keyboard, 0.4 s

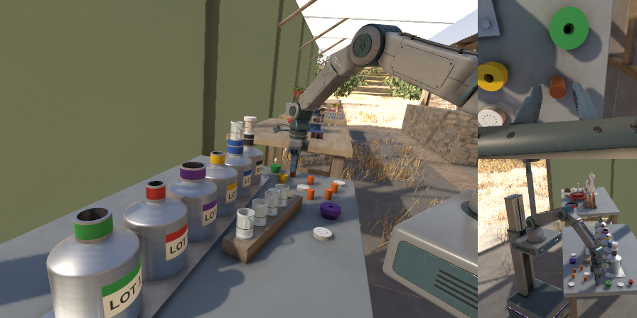R 240 299 978, 0 100 1, 35 -1 94, 42. Base. Camera 338, 2 27 96, 100 -6 0

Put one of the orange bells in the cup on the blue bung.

> x24
